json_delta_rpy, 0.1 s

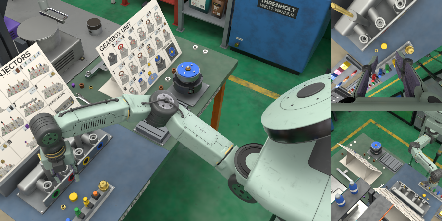R 738 287 161, 0 -1 -100, -66 -75 1, 44. Base. Camera 168 591 1143, 34 -55 -77, -85 -52 -1

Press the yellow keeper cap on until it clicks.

{"base": {"forward": 4.5, "left": 3.7, "turn_left": 0.0}}
